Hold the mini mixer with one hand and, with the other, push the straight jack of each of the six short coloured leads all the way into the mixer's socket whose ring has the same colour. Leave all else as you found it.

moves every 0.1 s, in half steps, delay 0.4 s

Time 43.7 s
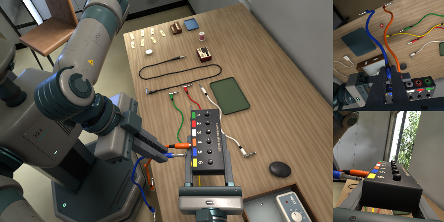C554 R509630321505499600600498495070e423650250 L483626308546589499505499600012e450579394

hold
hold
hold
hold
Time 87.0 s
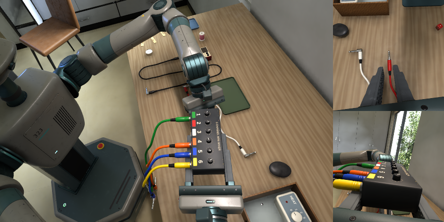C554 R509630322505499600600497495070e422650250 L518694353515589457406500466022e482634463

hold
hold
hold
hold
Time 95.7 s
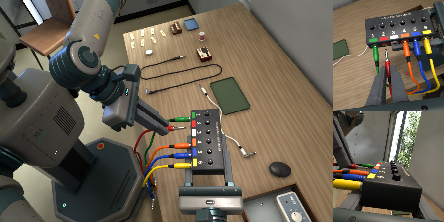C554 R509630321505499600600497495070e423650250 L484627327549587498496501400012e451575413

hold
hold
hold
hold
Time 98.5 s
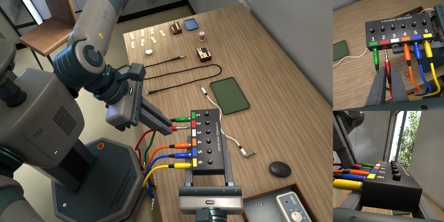C554 R509630321505499600600497495070e423650250 L487627327549587498495501400012e452576413

hold
hold
hold
hold
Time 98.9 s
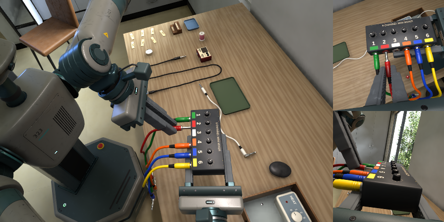C554 R509630322505499600600497495070e422650250 L489626327549587498495500400012e453577413

L500498502
L505498503
L512498503500500498500
L520498502500502498500
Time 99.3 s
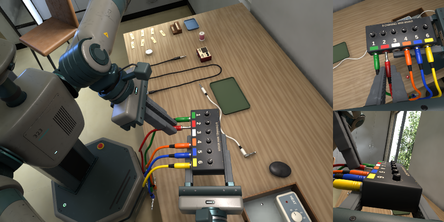C554 R509630321505499600600497495070e422650250 L489626327549587498495500400012e453576413

L524498503
L526498503500502498500
L524498503500502498500
L526496503
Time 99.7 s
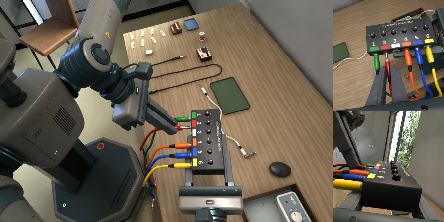C554 R509630321506499600600497494070e422650250 L490626327549587498495501400012e453577413

L528496504
L530498504
L526498503499500496500
hold
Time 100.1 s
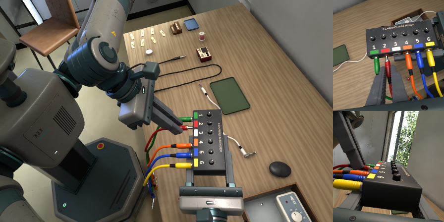C554 R511631321508499600600498492070e422650250 L493626327548588497493501400012e455578413

L516498503
hold
hold
hold
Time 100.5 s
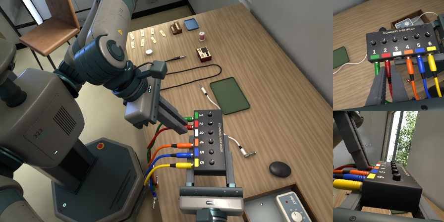C554 R511631321508499600600498492070e422650249 L496626327548588497492501400012e456579413

hold
hold
hold
hold
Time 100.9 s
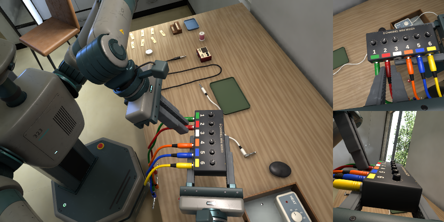C554 R511631321509499600600498491070e422650249 L496626327548588497491501400012e456579413

hold
hold
L501498504499494496500
L491498504
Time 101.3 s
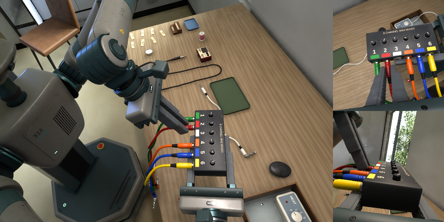C554 R511631321509499600600498491070e422650249 L496626327548588497491501400012e456579413

L483498503499492496500
L481498502500494498510
L484498501500496500507
hold
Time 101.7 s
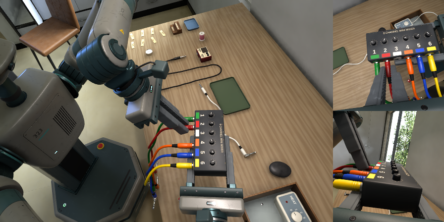C554 R510631321507499600600498492070e422650250 L495626327548588497493501400012e456579413

hold
L495492503e495496495
L487462505
L477432511500496500500
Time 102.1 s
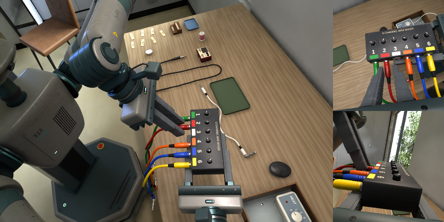C554 R509630322505499600600497495070e423650250 L493626327549587498496501400018e455578412

L479424541500484502500
L489444569501470504503
L509484594501458504500e494490536
L521518605499454506500e507500544
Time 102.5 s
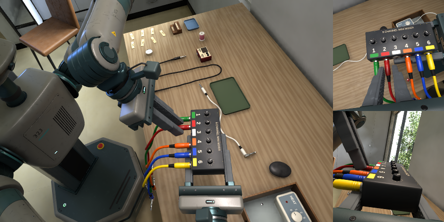C554 R509630321505499600600497495070e422650250 L492621327549587499496501400019e452576412

L528542606499452506500e518508551
L529550604499452506500e524516552
L530554600499452506500e526518549
L528556598499454506500e526522549
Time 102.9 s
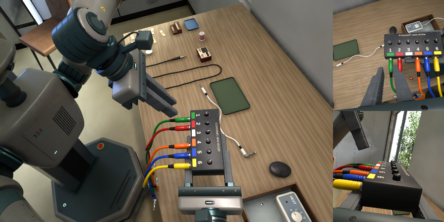C554 R509630321505499600600497495070e423650250 L491615338546588507514501401022e450573418

L526558598499454506500e526524549
L527560596497452505500e526528549
L525564593497452503500e526528549
L524568589497452503500e527532547
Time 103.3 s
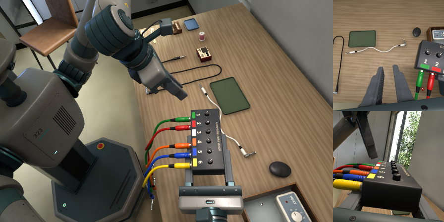C554 R509630322505499600600497495070e423650250 L497625356539590518542500409022e453576428

L523572585497454503500e527532545
L522574580495452505500
L520578578495452503500
L519582576495452503500
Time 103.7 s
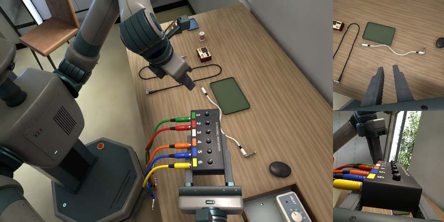C554 R509630322505499600600497495070e423650250 L502637375529592528569500427022e457580438

L517584573495454503500
L518582571495454503500
L518584569494454501500e522542540
L518584569494454501500
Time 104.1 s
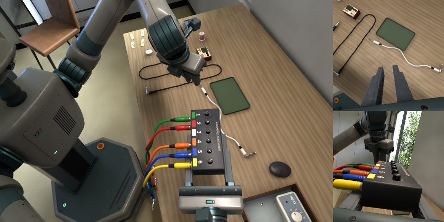C554 R509630322505499600600497495070e422650250 L506650387519593532585500447022e462586446

L518584569494454501500
L518584569494452501500e527562547
L520584568494452499500e528572551
L519586565494452499500
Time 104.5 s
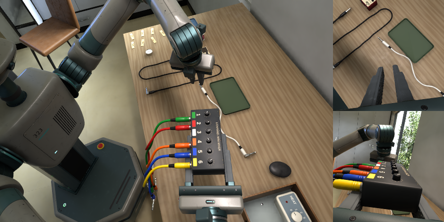C554 R509630322505499600600497495070e423650250 L510665400508594532596501473022e465594455

L517588563494454499500e524576550
L516588559494456499500e523578548
L513588546496462499500e521572537
L508580530497468497500
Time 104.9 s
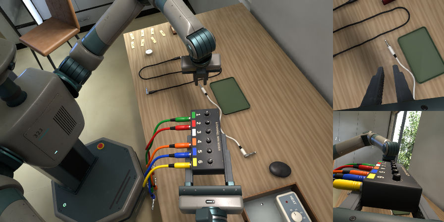C554 R509630322505499600600497495070e422650250 L514680412499595530600500502022e469605465

L501552513
L497522503
L498504500500498500500
hold
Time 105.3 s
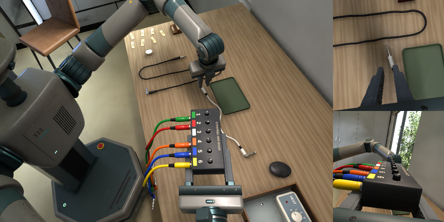C554 R509630322505499600600497495070e422650250 L517697422492596526596501528022e472617472

L498498500
hold
hold
hold
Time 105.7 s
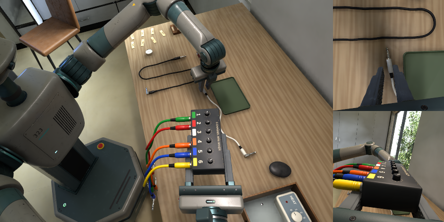C554 R509630322505499600600497495070e422650250 L517702423490596525594501534022e473619473

L500508502500498498500e506518501
L501520504498496498500e509532508
L501528506e511536506
L501528504
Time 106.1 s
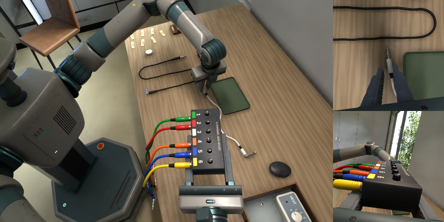C554 R509630322505499600600497495070e423650250 L517702423490596525594501534022e472619473

L500524500
L498520500
L498512500
hold
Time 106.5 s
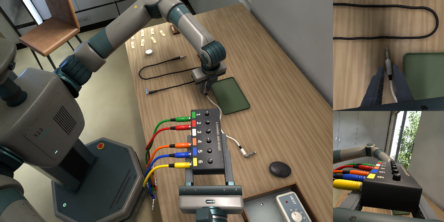C554 R509630322505499600600497495070e423650250 L518706424491597524593500536022e473623475

hold
L496498499500500498479
hold
hold
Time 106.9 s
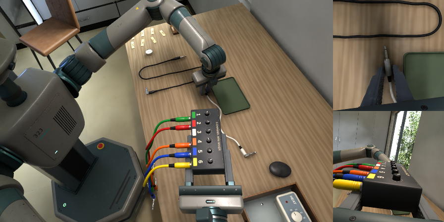C554 R509630322505499600600497495070e423650250 L518709424491597524593500536022e474625475

hold
hold
L498498500
hold
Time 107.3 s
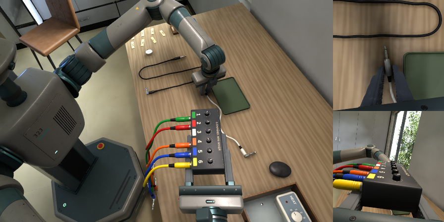C554 R509630322505499600600497495070e423650250 L518709424492597524593499536021e474625475

hold
L504466482
L511432466
L518398446500504500500
L519384439500510500500e510448433
L521382439502522500500e507444428
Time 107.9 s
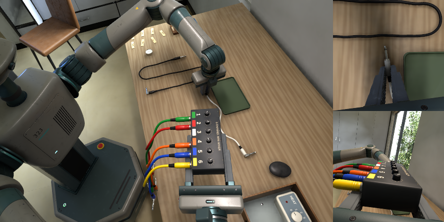C554 R509630322505499600600497495070e423650250 L518709424491597524593500536012e474625474

L521382439502534500500e503446427
L521384439502544500500e503452429
L523382440500546498500e501454429
L523382440500546498500e499454426
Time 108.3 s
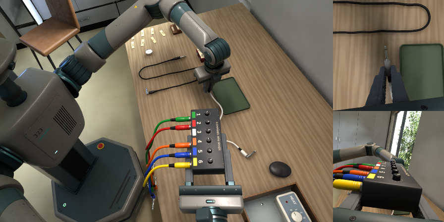C554 R509630322505499600600497495070e422650250 L521693415492597524595500532012e475616465

L523384440500546498500e496456423
L521384439502548498500
L521384439502548498500
L517382438502546498500
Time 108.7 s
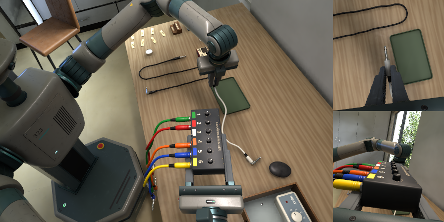C554 R509630322505499600600497495070e422650250 L526672404498597526600500507012e475607454

L513382437500546498500e485460415
L504384435500546498500e472448410
L493384435502548498500e465446413
L477388436502548498500e463450423
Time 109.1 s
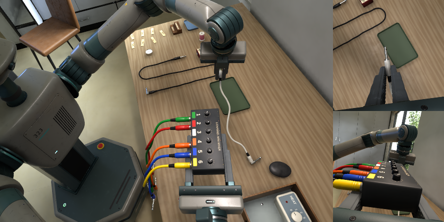C554 R509630322505499600600497495070e422650250 L530652393506596526598500478012e473600440

L456396439500546498500e465456445
L427418448500546500500e454448478
L404440453500546500500e451448508
L388460450500546500500e455454517
